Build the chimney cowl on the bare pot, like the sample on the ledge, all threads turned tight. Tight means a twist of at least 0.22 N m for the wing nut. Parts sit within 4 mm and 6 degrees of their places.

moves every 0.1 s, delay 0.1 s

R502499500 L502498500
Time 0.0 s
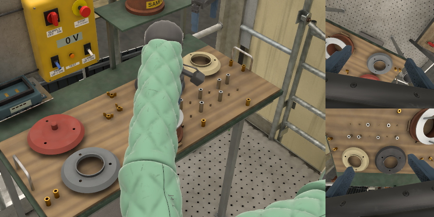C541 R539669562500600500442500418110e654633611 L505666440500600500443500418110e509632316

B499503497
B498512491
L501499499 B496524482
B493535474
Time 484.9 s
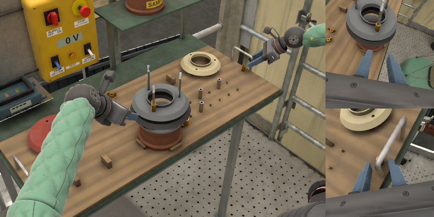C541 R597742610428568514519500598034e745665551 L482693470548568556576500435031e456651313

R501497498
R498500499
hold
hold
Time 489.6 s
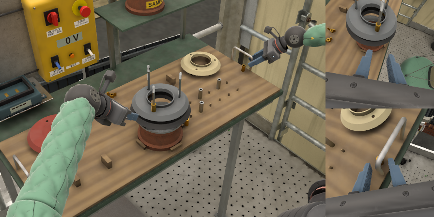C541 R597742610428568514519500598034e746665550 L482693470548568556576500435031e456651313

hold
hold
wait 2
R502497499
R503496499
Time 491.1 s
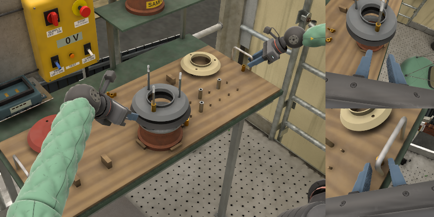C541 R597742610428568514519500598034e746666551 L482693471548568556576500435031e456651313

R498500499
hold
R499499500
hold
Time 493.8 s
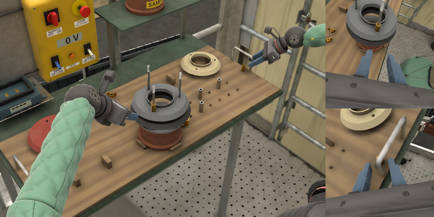C541 R598742610428568514519500598034e746665550 L482693471548568556576500435031e456651313

hold
hold
hold
R500498499
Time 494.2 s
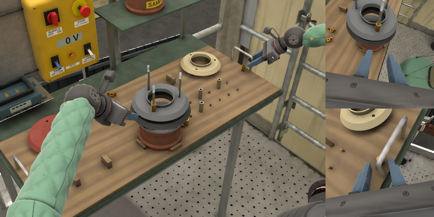C541 R597742610428568514519500598034e746665551 L482693471548568556576500435031e456651313

hold
R502497499
R503496499
R501497499
R498500499
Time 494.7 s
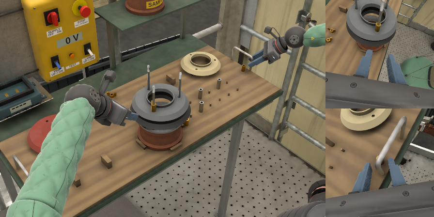C541 R597742610428568514519500598034e746665550 L482693471548568556576500435031e456651313

hold
hold
R500498499
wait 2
R502496499
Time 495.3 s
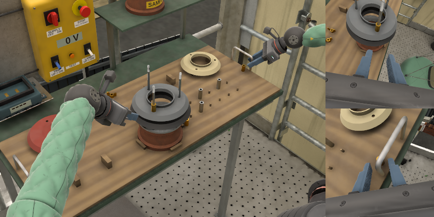C541 R597742610428568514519500598034e745665551 L482693470548568556576500435031e456651313

R503495499
R501497499
R498501499
hold
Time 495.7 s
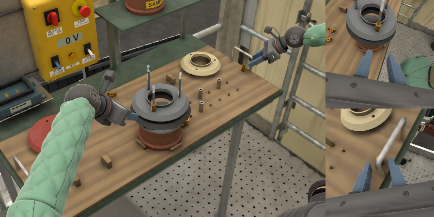C541 R597741610428568514519500598034e746665551 L482693470548568556576500435031e456651313

hold
hold
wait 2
R502496499
R503495498
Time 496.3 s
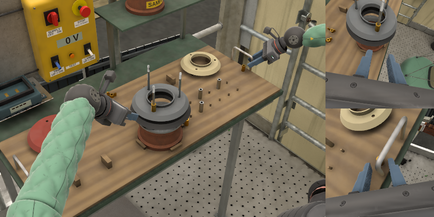C541 R597742610428568514519500598034e745665551 L482693470548568556576500435031e456651313

R501497499
R498500499
R498501499
hold
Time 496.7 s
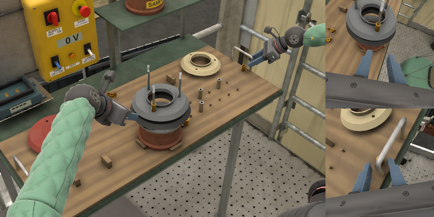C541 R597742610428568514519500598034e746665551 L482693470548568556576500435031e456651313

hold
hold
hold
R502496499
R503495499
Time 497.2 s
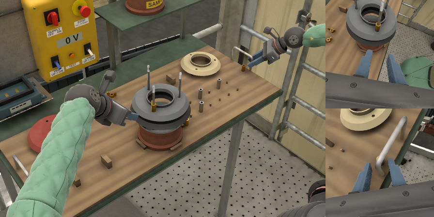C541 R597742610428568514519500598034e746665551 L482693470548568556576500435031e456651313

R501497499
R498500499
R498501499
hold
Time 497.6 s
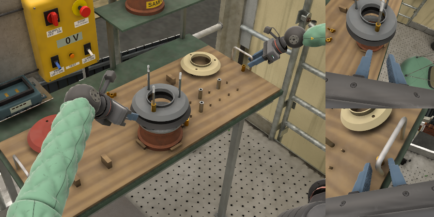C541 R597742610428568514519500598034e746665551 L482693470548568556576500435031e456651313

hold
R500498499
hold
R502497499
R503495498
R501497498
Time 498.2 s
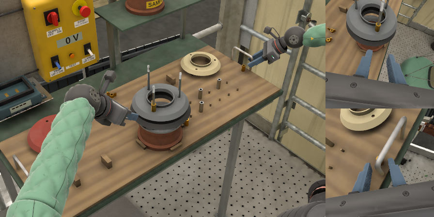C541 R597742610428568514519500598034e746665551 L482693471548568556576500435031e456651313

R498500499
hold
hold
hold
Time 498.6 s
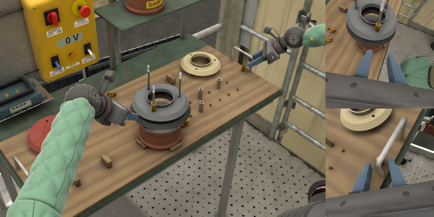C541 R597742610428568514519500598034e746665551 L482693471548568556576500435031e456651313

R500498499
hold
R502497499
R503496500
R501497500
R499500500
